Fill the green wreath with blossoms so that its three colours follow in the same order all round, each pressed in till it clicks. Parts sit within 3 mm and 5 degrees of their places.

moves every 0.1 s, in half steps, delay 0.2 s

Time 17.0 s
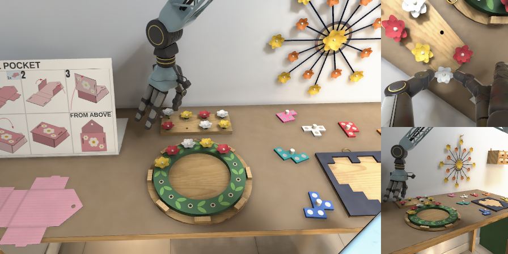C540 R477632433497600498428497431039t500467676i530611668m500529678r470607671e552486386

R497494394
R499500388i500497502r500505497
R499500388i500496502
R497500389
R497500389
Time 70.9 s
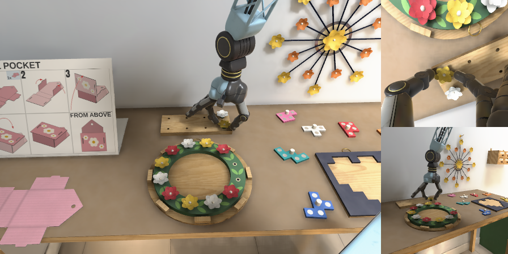C540 R527637420497600501410497543039t500467676i530621660m500530678r470618662e560466374

R500474500t500505499i500492506r500496502
R501454490i500492505r500497502
R502438471i500492505r500498502
R504446442i500493504r500494503
R505472415i500493504r500497502
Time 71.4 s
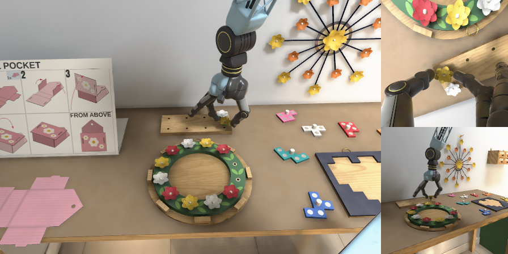C540 R527632419497600501410497543038t500467676i530610668m500529677r470610669e562462371

R505494399i500494503r500499500
R506500393
R506500393i500496502r500506496
R506500393
R506500393
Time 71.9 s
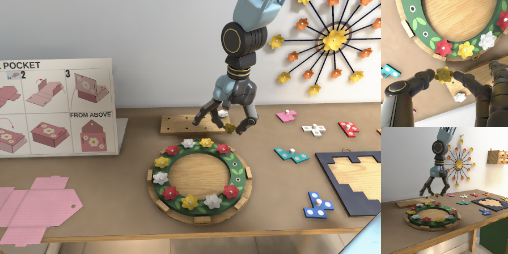C540 R528625397497600502410497543038t500467676i530600674m500529677r470603673e561451358

R506500393
R507508402
R505518415
R503528441
R501530469
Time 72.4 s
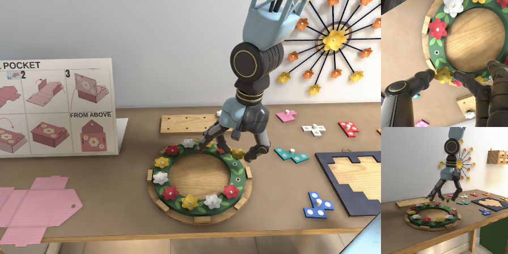C540 R530625370497600502410497543038t500467676i530598675m500529677r470605672e556445345

R502524492
hold
hold
hold
hold
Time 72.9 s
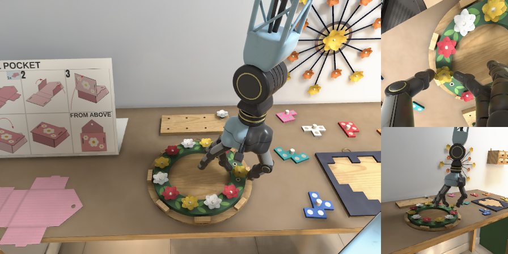C540 R531631362498600501410497543038t500467676i530598675m500529677r470605672e549448345

R497502499
R497506499
R497510499
R499510498
R500508500
hold
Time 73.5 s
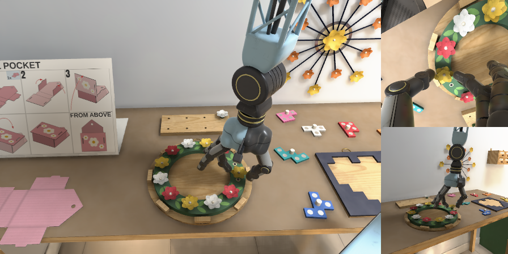C540 R530632362497600501410497543038t500467676i530598675m500529677r470605672e548449346

R500504500
R502504499
R500506500
R500508500
R500508500
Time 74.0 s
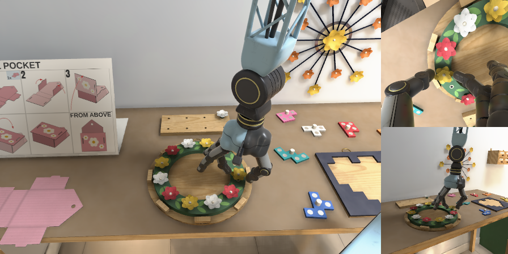C540 R530634361498600501410497543038t500467676i530598675m500529677r470605672e547451347

hold
hold
hold
Rt500503499m500497499r500502499
Rt500501500m500499500r500501500
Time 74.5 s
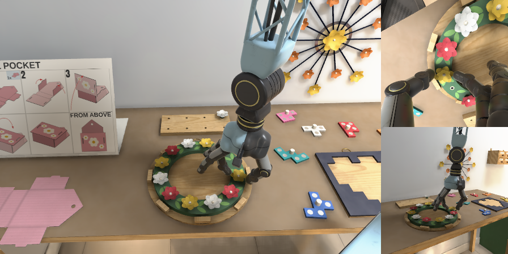C540 R530635361498600501410497543039t500467676i530598675m500529677r470605672e546452348

Rt500499500m500501500
Rt500499500
Rt500499500m500501500
Rt500498500i500502499m500502500r500502499
Rt500495500i500503498m500505500r500503498
Rt500494500i500515491m500506500r500509494
